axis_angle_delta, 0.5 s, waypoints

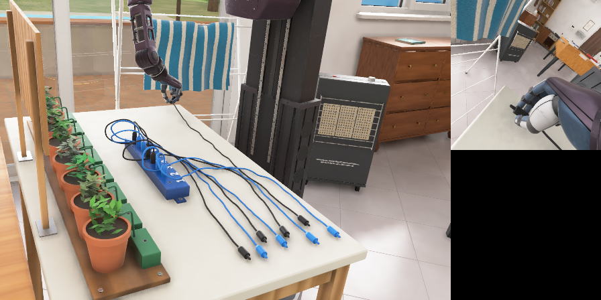R 60 -367 41, -9 -10 -99, -96 26 6, 10, tips 13 27 104, 20 50 105, 5 50 105, -8 34 48, -18 34 44. Base. Camera 1025 857 536, -66 -63 -40, -72 69 9

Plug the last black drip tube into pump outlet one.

position: 0.1 0.4 2.7; rotation: 0.03 0.73 -0.68 0.1; gripper: 0.0; thumb: 0.1 1.4 -0.4; index: -0.2 -0.7 -0.2; middle: 0.0 -0.7 -0.3; ring: 0.0 0.0 0.0; little: 0.0 0.0 0.0
base: 0.0 -0.1 0.0
